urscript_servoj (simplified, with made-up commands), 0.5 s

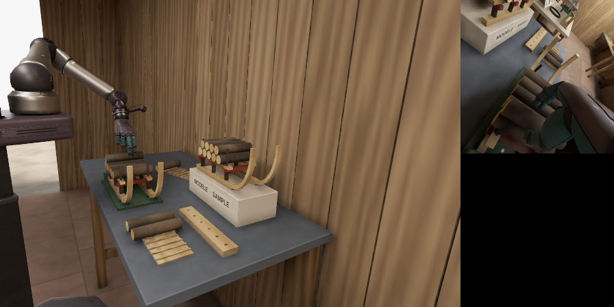R joints -64 70 -64 120 -136 -47 -97, 378 -26 161, 1 7 -100, -30 -95 -7, 44, tips 15 17 124, 23 76 125, 6 76 125, -10 42 59, -22 40 54. Torso joints 846. Base. Camera -265 -1095 465, 76 60 -24, 63 -77 4
servoj([-1.1213, 1.2181, -1.1145, 2.1012, -2.3700, -0.8184, -1.6997])
rq_move(137)
set_thumb([0.015, 0.017, 0.124])
set_index([0.023, 0.076, 0.125])
set_middle([0.006, 0.076, 0.125])
set_ring([-0.010, 0.042, 0.059])
set_little([-0.022, 0.040, 0.054])
set_torso([0.846])
set_base([0.000, 0.000, 0.0000])

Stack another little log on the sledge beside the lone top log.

servoj([-1.0667, 1.2174, -1.1698, 1.9000, -2.4415, -0.9163, -1.7210])
set_index([0.023, 0.077, 0.125])
set_middle([0.006, 0.077, 0.125])
set_ring([-0.010, 0.041, 0.064])
set_little([-0.022, 0.040, 0.058])
